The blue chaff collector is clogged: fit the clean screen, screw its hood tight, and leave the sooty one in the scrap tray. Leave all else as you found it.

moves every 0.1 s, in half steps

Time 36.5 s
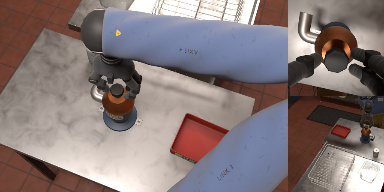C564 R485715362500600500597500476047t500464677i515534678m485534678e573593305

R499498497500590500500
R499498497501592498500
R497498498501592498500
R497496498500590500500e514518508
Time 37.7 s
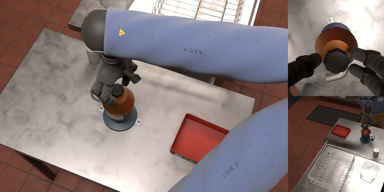C564 R485715362500600500427500431047t500464677i515534678m485534678e576598309

R498498496500590500500
R499498497500592500500
R499496497500592500500
R498496496500592500500
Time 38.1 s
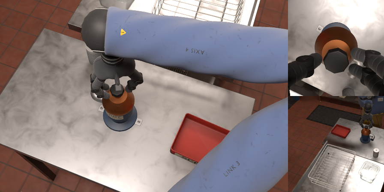C564 R485715362500600500401500486047t500464677i515534678m485534678e577600310

R498498496501592498500e509514508
R499498497501566498500
R498498499500528500500
hold
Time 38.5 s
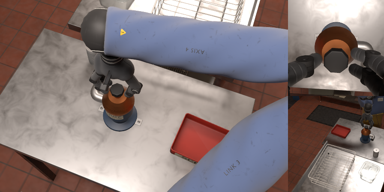C564 R485715363500600500406500535047t500464677i515534678m485534678e578601311

hold
Rt500501500m500499500
Rt500505500i500495500m500495500
R498498496500498500500t500505500
Rt500505500i500495500m500495500
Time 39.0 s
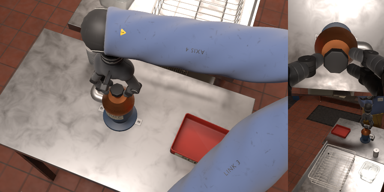C564 R485715362500600500406500534039t500468677i515530678m485530678e578601311

Rt500500499i500495500m500495500
Rt500499500i500495500m500495500
Ri500495500m500495500
R499496497t500501500i500500499m500499500
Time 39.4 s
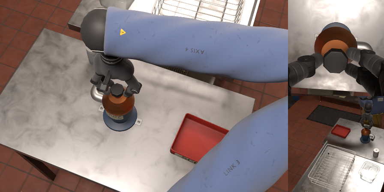C564 R485715362500600500406500534037t500467677i515526678m485526678e578601311

R500496496500498500500t500512497i500493498m500493498
Rt500523492i500485495m500485494
R499498497500492500500t500529488i500479492m500478491e502498497
R498496496500460500500t500527489e494486490
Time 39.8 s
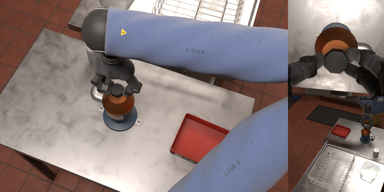C564 R485715362500600500403500526032t500471676i515525677m485526678e578601310

R498496496500426500500t500528489i500478493m500477492
R498494496500412500500i500479493
R498494496502410501500
R498494496502410501500
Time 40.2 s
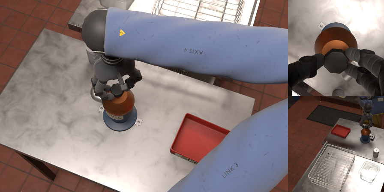C564 R485715362500600500408500461032t500471676i515525677m485525678e576598308

R498494496500408500500
R498494496500408500500e498496499
R498494496500408500500
R498492496500408500500
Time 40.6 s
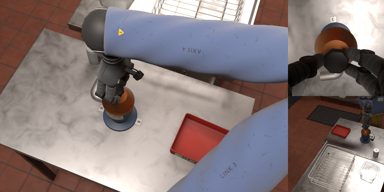C564 R485715362500600500456500410032t500471676i515525677m485525678e575596307

R498492496500408500500e500500496
R498492496500410500500e504502498
R498492496502410501500
R498492496502410501500
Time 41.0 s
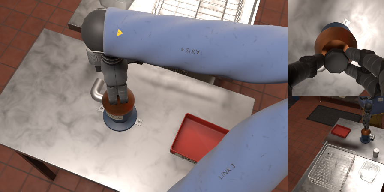C564 R485715362500600500524500403032t500471676i515525677m485525678e574594306

R498492496500408500500
R498490496500408500500
R498490496500410500500
R498490495500410500500
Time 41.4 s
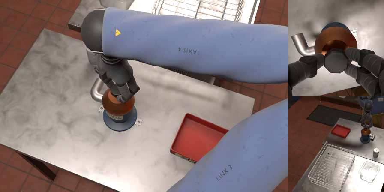C564 R485715363500600500581500441032t500471676i515525677m485525678e572592304

R498490495500410500500e503500495
R498490495499408502500
R498490495499408502500
R498490495500410500500
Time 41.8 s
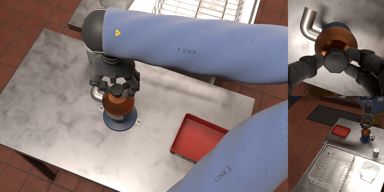C564 R485715362500600500600500507032t500470676i515525677m485525678e571590303

R498488495500410500500
R498488495500408500500
R498488495500408500500
R500488496500408500500e500496496
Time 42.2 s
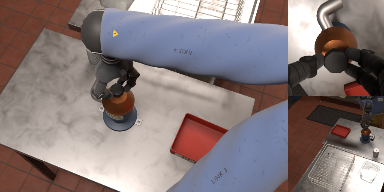C564 R485715362500600501571499570032t500471676i515525678m485525678e569587301

R499488497500410500500
R499488497499434502500
R498494496498472499500
hold
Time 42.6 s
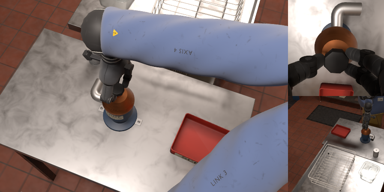C564 R485714362500600500539500592032t500471676i515525678m485526678e568586300

R499496497500500500500
R499496497
hold
R498482496e510510503
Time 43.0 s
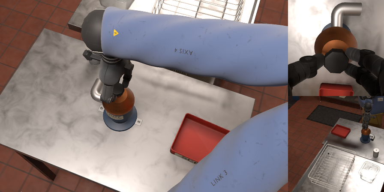C564 R485713362500600500539500592032t500471676i515525678m485526678e569586300

R498462496e522520501
R501442498500504500500e521512491
R503430499500508500500e507494479
R509432505499514497500e499486474
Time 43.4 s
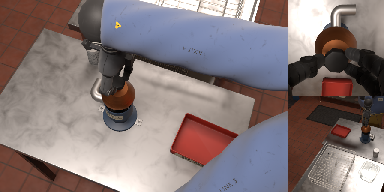C564 R486701363500600501543500590031t500471676i515524677m485526678e572587297

R521442516499520497500e500492479
R538462531500526500500e510502487
R554484542500530500500e516510495
R565504548501532498500t500527490m500476491e519520506
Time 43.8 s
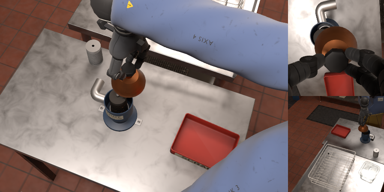C564 R496695371499600500561500579031t500471676i515524677m485526678e574587294

R568520550501534498500e516520512
R566532549501536498500e511516513
R563542547501536498500
R560552543501536498500
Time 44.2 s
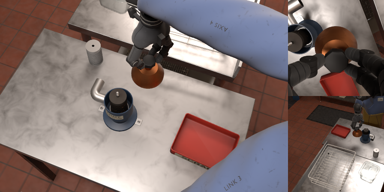C564 R511703382499600499580501560031t500471676i515524677m485526678e578592297

R555560540502536497500
R548568534502534497500
R537572528503534499500
R525576517503530499500
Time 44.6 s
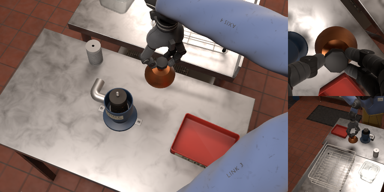C564 R521720390499600499593501537031t500471676i515524677m485526678e582601304

R512578507503522499500
R502574501503512499500
R499572497
R498562495e512540527
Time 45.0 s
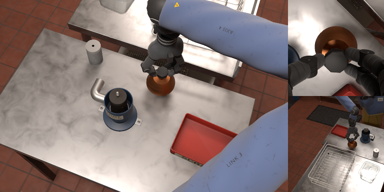C564 R522737391500600500596500529031t500471676i515524677m485526678e585609310

R498550495e512536523
R498536496e509528517
R498524496
R498512496
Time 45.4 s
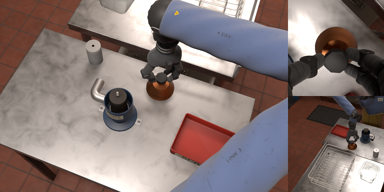C564 R522745391500600500596500529031t500471676i515524677m485525678e586614314

R499502497
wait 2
Rt500519493i500486495m500483494
Rt500506499i500496499m500495499
Rt500499500i500501500m500501500
R499498497t500498500i500502500m500502500
R499474497t500497500i500503500m500503500
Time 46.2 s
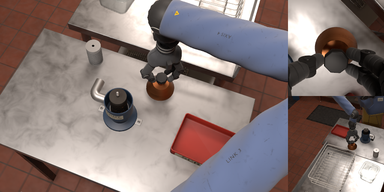C564 R522744391500600500596500529036t500468676i515526678m485528678e586614314

R498444496t500496500i500505500m500505500
R494426494500496500500t500487500i500515500m500514500
R489424491500494500500t500480500i500522500m500521500
R481428485498492499500i500520500m500519500
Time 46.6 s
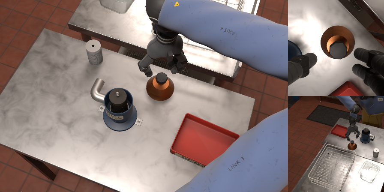C564 R520729390500600501595500532069t500453676i515543678m485544678e585608308

R470430476498488499500
R453432465500488500500e487470479
R441434453500486500500e486470480
R434440446498486499500e481468485
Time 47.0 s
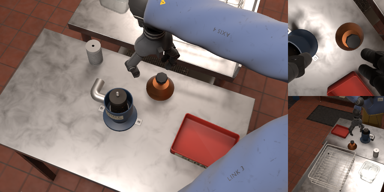C564 R510715382500600501591499542082t500447676i515551678m485552678e582599302

R427450443498486499500
R422460440497484501500
R420470439499484502500
R429486444499488502500
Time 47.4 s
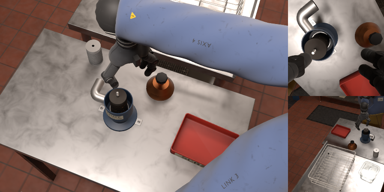C564 R493707369501600501585499552082t500447676i515552678m485552678e575591299

R439502449497490501500
R457518466499492502500
R474526481498494503500
R488516489498496503500
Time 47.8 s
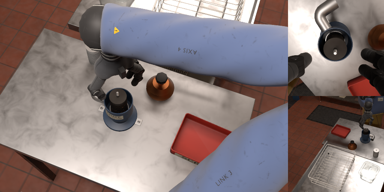C564 R485711362501600500582499557082t500447676i515552678m485552678e572589302

R497504494
hold
hold
R497522498t500505500i500496500m500496500
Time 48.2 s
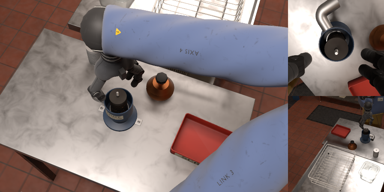C564 R485711362500600500582500557082t500447676i515552678m485552678e572590302

R496548500i500495500m500495500
R496562500t500505500i500495500m500495500e505532540
R499562497t500505500i500495500m500495500e508534539
R500550496t500505500i500495500m500495500e506528531
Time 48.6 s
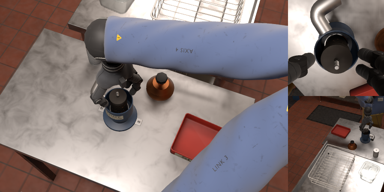C564 R485726362500600500582500557069t500454676i515545678m485546678e572595310

R498534496t500505500i500495500m500495500e504520521
R498516496t500505500i500495500m500495500e505514512
R499502497t500505500i500495500m500495500e507510504
Rt500505500i500495500m500495500
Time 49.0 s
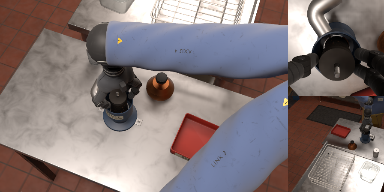C564 R485730362500600500582500557059t500459676i515540678m485541678e572597313

Rt500505500i500495500m500495500
Rt500504500i500495500m500495500
Rt500505500i500495500m500495500
Rt500499500i500495500m500499500
Rt500505499i500497499m500496499
